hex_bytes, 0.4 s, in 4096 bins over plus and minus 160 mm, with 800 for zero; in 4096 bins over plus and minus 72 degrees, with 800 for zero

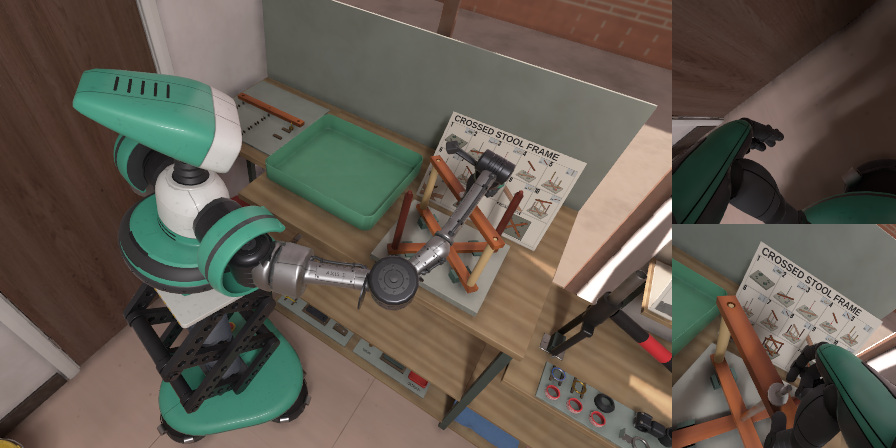R 388 726 749, -14 99 6, 59 3 81, 23, tips 16 19 106, 17 72 108, 7 43 72, -10 41 63, -22 40 57. L -548 1508 870, 35 88 -31, 83 -45 -32, 96, tips 15 12 123, 21 -106 124, 4 -106 125, -13 -107 122, -28 -104 102. Base. Camera 1829, 4 75 66, 100 -6 0

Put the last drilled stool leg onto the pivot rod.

90786955E79880585FC9A80182D8008008008008007FD8138018028157FA80280D800800800800800800000800800800800800800800800800800800800800800800800800800
